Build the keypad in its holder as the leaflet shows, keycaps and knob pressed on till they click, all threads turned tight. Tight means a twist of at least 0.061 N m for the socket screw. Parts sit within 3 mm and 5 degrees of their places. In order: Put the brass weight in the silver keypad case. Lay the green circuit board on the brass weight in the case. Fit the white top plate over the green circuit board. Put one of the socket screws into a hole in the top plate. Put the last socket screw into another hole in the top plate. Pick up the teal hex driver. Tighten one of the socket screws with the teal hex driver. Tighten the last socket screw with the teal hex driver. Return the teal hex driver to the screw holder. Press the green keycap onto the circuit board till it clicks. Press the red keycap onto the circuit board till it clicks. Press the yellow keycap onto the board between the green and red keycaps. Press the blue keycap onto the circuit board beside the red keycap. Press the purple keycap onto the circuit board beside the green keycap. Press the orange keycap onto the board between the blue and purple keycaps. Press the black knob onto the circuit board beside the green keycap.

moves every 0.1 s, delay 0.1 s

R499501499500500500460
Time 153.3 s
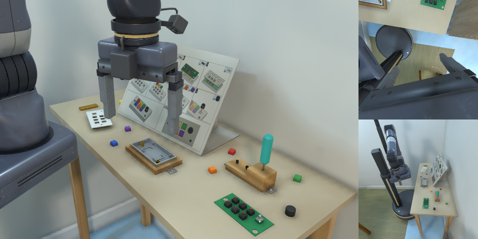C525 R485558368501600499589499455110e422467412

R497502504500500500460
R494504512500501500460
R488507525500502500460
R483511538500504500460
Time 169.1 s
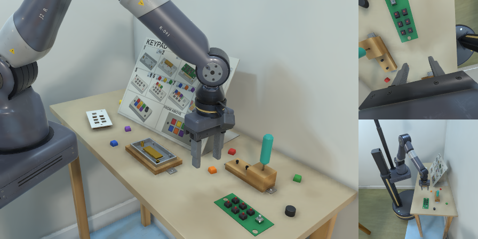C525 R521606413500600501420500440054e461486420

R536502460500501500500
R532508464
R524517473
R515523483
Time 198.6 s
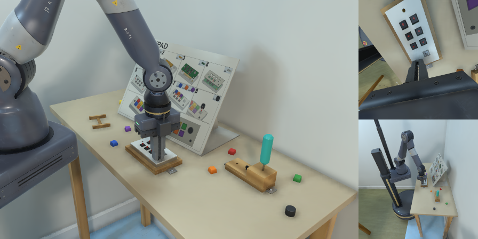C525 R488618439500600500591500542006e456482433

R499501499500559500500
R499501499500559500500
R499501499500559500500
R499501499500556500500
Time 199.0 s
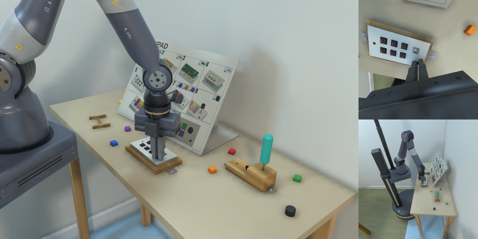C525 R488618439501600500590500456006e456482433

R499501499500543500500
R499501499500528501500
R499501500500521501500
R499501500500520500500
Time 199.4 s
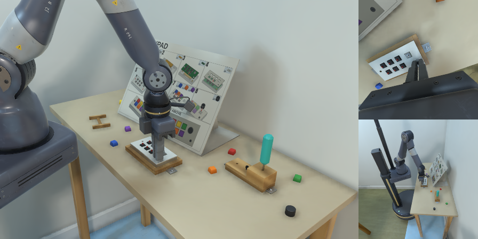C525 R488619439500600500545500411006e456482433

R499501499500519500500
R499501499500521500500
R499501499500535500500
R499501499500550500500
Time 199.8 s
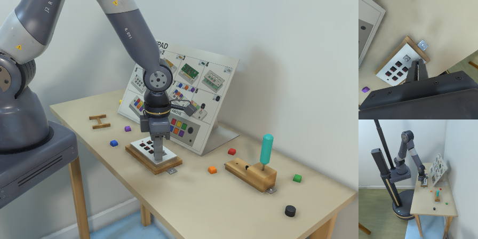C525 R488619439500600500515500401006e456482433

R499501499500558500500
R500501500500559500500
R500501500500558500500
R500501500500559500500
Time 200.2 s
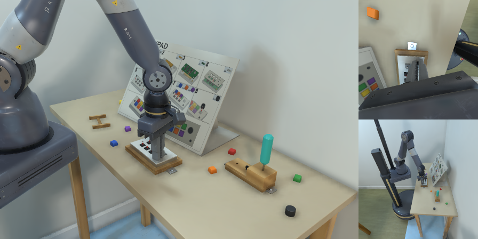C525 R488619439500600500439500421006e456482433

R500501499500559500500
R500501499500559500500
R500501499500559500500
R500501499500559500500
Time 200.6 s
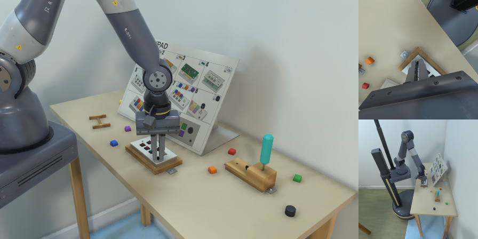C525 R488619439500600500400500497006e456482433

R500501499499559500500
R500501499499557500500
R500501499500547500500
R500501499500533500500
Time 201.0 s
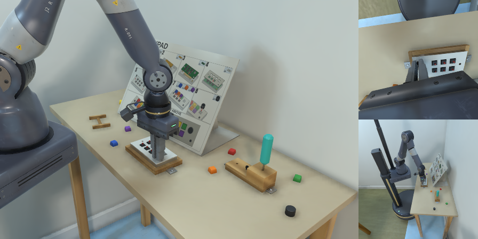C525 R488619439500600500434500575006e456482434

R500501499500518500500
hold
hold
R500501499500500500508
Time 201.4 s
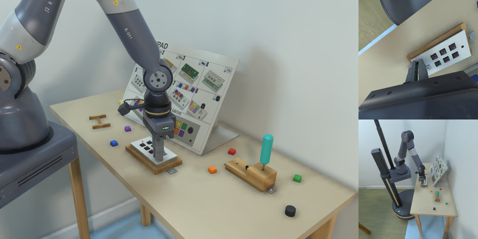C525 R488619439500600500460500592006e456482433

hold
hold
hold
R499499499
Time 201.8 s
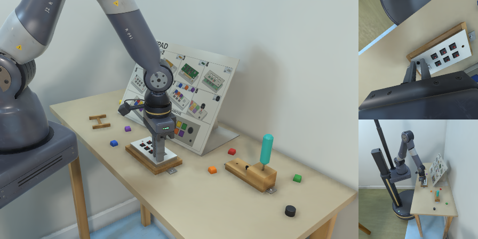C525 R488619439500600500460500592014e456482433

R500494499500498500500
R502488499500494500500
R506480499501485500500
R510475498501475500508
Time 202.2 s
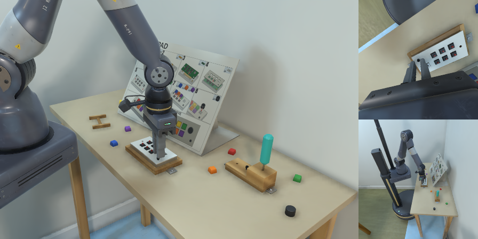C525 R489615439500600500454500589014e454481433

R514478497500466500500
R517486497500459500500
R519492497500456500500
R518496497501456500500
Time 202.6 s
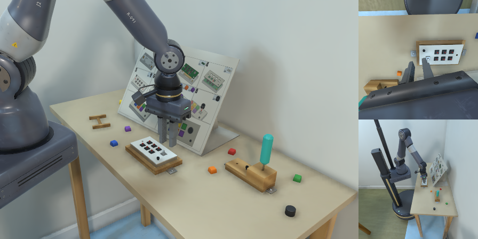C525 R496606438500600500415500553022e449477432

R518498496501456500500
R518499496500456499500
R518499497500456499500
R518499497501456500500
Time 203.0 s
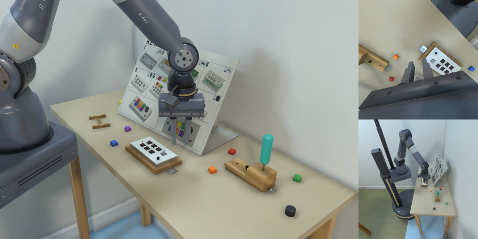C525 R504605436500600500401500489022e452479431

R518499497501457500500
R518499497500457500500
R518499497500456500500
R518499497500456500500
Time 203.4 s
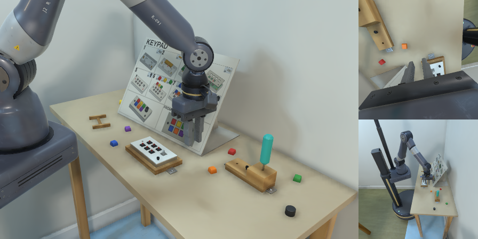C525 R512605436500600500428500431022e456482430

R517499496501456500500
R518499496501456499500
R518498497500456499500
R518499498500456500500
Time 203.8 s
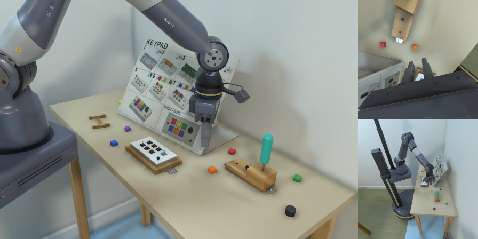C525 R520604434500600500486500401022e460485430

R518499497500455500500
R518499496501456500500
R518498497501456499500
R517499497500456499500
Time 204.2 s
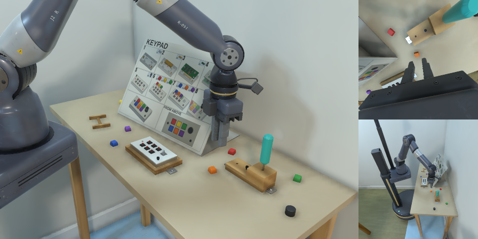C525 R529603433500600501550501413022e464489429

R517499497500456499500
R518499497500456500500
R518499497500457500500
R518501497500456500500
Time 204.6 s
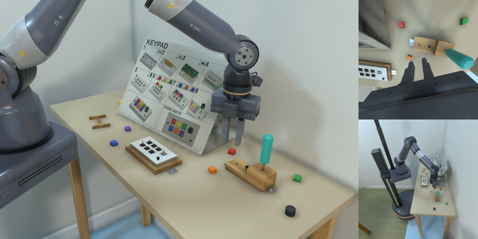C525 R537602432500600500593500462022e468493429

R518504496501456499500
R517508497501458499500
R514515497500463500500
R511521498500471500500
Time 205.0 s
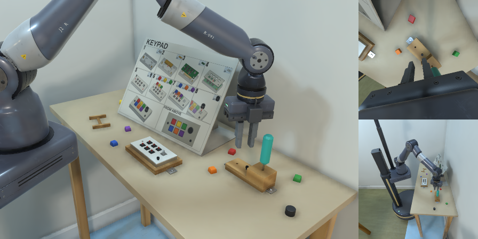C525 R545605431500600500597500525022e473499428

R506520499500482499500
R502514499500492499500
R500507499
hold
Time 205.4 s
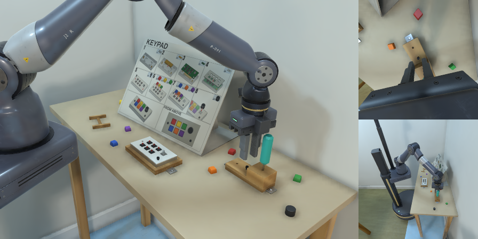C525 R547612431500600500588500547022e478505428

R499500500
hold
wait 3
R499504499
R499509499
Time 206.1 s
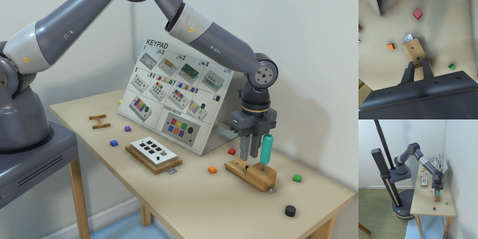C525 R548612431500600500589500546022e478505428

R499514499
R499516499
R499512499
R499507499
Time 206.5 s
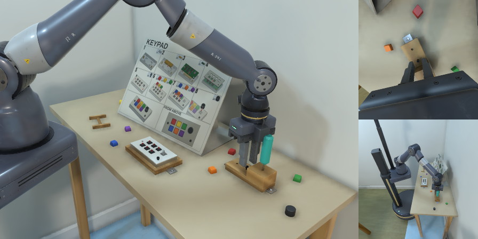C525 R548618431500600500589500546022e480508428

hold
hold
R499500500500500500494
hold
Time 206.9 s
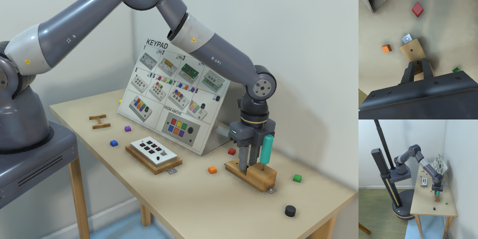C525 R548619431500600500589500546022e480509428

hold
hold
R499500499500500500490
hold
